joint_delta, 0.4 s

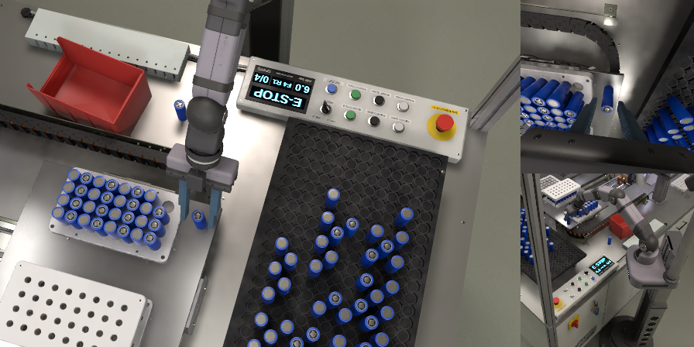R joints 47 52 74 0 27 -1, 505 -471 1012, 32 -33 -89, 72 69 0, 48. Torso joints 930. Camera 833 -504 2141, -29 16 -94, 49 87 0

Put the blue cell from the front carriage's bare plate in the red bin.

R500505496500499501460
